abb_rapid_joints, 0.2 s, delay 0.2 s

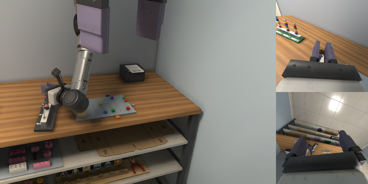R joints 76 21 -70 72 -107 99 -133, 633 -125 528, 0 0 -100, 0 -100 0, 94. L joints -4 22 -59 70 76 -113 44, -3 161 136, -100 -3 -3, -3 100 0, 16. Torso joints 655. Base. Camera 855 -385 610, -54 73 -43, 78 62 8
T_ROB_R: MoveAbsJ [76.1,21.2,-70.5,72.2,-106.9,99.4,-132.6], vmax, fine, tool0;
T_ROB_R: g_MoveTo 94.0;
T_ROB_L: MoveAbsJ [-3.7,22.1,-59.2,70.4,75.8,-113.4,44.1], vmax, fine, tool0;
T_ROB_L: g_MoveTo 16.4;
Set_torso [655.0];
Set_base [0.0,0.0,0.0];

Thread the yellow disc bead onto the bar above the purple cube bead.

T_ROB_L: MoveAbsJ [-2.9,21.5,-60.0,68.5,77.1,-113.3,43.5], vmax, fine, tool0;
T_ROB_L: g_MoveTo 0.4;
Set_base [0.0,-0.1,0.0];
